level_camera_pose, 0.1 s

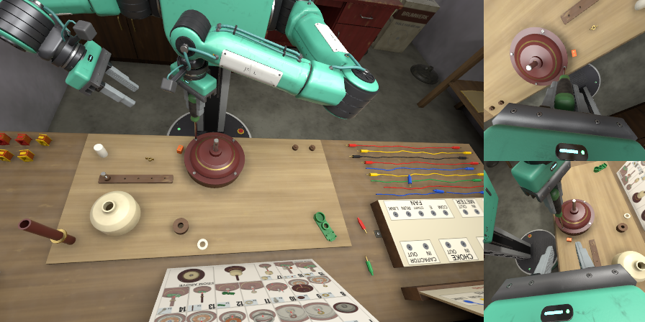R -218 434 422, 67 74 4, 7 -1 -100, 44. L -63 483 445, 0 100 0, -79 0 61, 29. Base. Camera 694, 13 86 50, 99 -15 0
R445608356567574504507499400044 L484621361500600500421500561029 B500500500

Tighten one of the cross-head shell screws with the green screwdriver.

R445608355 L484621361500600500420500560000
